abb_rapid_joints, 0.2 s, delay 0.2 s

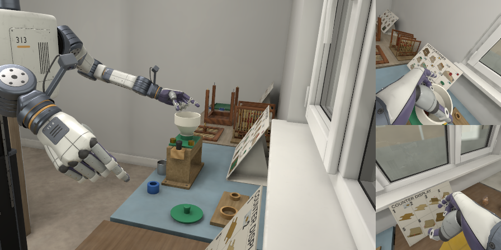R joints 75 79 -87 124 31 -51 128, 568 -312 355, 50 50 -71, 71 -71 0, 40, tips 15 9 124, 15 85 125, 6 44 74, -10 40 66, -22 39 59. L joints -44 61 25 123 0 -30 142, 492 443 305, 78 -46 -43, -51 -86 0, 72, tips 15 12 123, 15 -106 123, 6 -43 74, -10 -40 66, -21 -39 59. Torso joints 807. Base. Camera 818 -763 585, -25 93 -28, 96 27 5
T_ROB_R: MoveAbsJ [75.4,78.9,-86.5,123.9,30.6,-51.1,128.0], vmax, fine, tool0;
T_ROB_R: g_MoveTo 39.8;
T_ROB_R: Set_thumb [15.0,9.3,124.4];
T_ROB_R: Set_index [15.0,84.6,125.3];
T_ROB_R: Set_middle [6.0,43.6,73.9];
T_ROB_R: Set_ring [-9.9,39.8,66.3];
T_ROB_R: Set_little [-21.6,39.5,59.3];
T_ROB_L: MoveAbsJ [-43.9,61.4,24.8,122.9,-0.3,-29.6,141.7], vmax, fine, tool0;
T_ROB_L: g_MoveTo 71.9;
T_ROB_L: Set_thumb [14.9,12.2,123.0];
T_ROB_L: Set_index [14.9,-106.0,123.5];
T_ROB_L: Set_middle [6.1,-43.3,74.1];
T_ROB_L: Set_ring [-9.9,-40.0,66.3];
T_ROB_L: Set_little [-21.4,-39.5,59.3];
Set_torso [806.7];
Set_base [0.0,0.0,0.0];

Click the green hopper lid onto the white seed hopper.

T_ROB_R: MoveAbsJ [75.4,78.8,-86.5,123.7,30.7,-51.0,128.0], vmax, fine, tool0;
T_ROB_R: g_MoveTo 39.6;
T_ROB_R: Set_thumb [15.1,9.3,124.4];
T_ROB_R: Set_index [14.9,85.0,125.3];
T_ROB_R: Set_middle [6.3,43.5,73.8];
T_ROB_R: Set_ring [-9.9,39.9,66.4];
T_ROB_R: Set_little [-21.4,39.5,59.3];
T_ROB_L: MoveAbsJ [-41.9,64.3,22.6,123.9,1.1,-32.3,141.8], vmax, fine, tool0;
T_ROB_L: g_MoveTo 64.7;
T_ROB_L: Set_thumb [14.9,6.1,125.0];
T_ROB_L: Set_index [14.9,-98.0,125.5];
T_ROB_L: Set_middle [6.6,-44.1,74.1];
T_ROB_L: Set_ring [-9.5,-39.9,66.5];
T_ROB_L: Set_little [-21.2,-39.5,59.3];
Set_base [0.0,0.1,0.0];
